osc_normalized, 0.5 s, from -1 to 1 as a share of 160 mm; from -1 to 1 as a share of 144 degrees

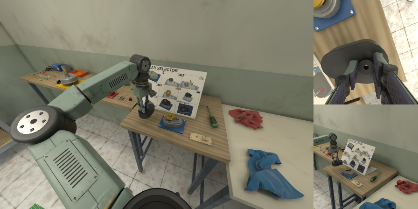R 701 77 969, 0 0 -100, -72 69 0, 23. Base. Camera 242 1 1357, 78 1 -62, 1 -100 0

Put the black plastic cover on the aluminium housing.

[-0.047, -0.667, 0.117, 0.000, 0.000, -0.341, 0.74, 0.000, 0.000, 0.000]
